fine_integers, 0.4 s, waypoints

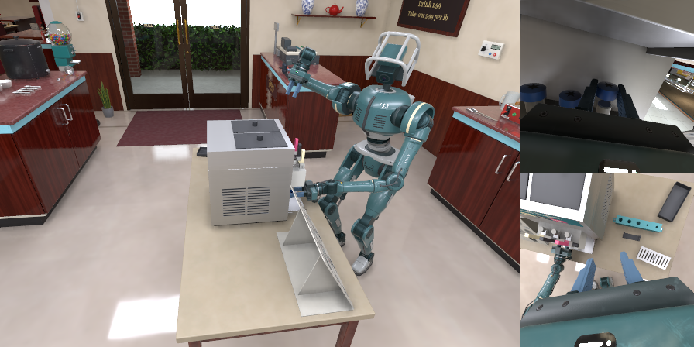R 400 -311 495, 42 -4 -91, -8 -100 0, 45. L 603 -51 93, 86 -50 -9, 51 86 0, 34. Base. Camera 1509 797 944, -55 -66 -52, -78 62 3
40033,-31054,49548,30429,-1262,6717,4500,60313,-5088,9282,4424,16188,-3987,3403,0,0,0

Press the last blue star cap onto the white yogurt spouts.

40039,-31048,49549,30430,-1262,6719,4500,60622,-5060,10103,4425,16183,-3986,13,13,-8,0
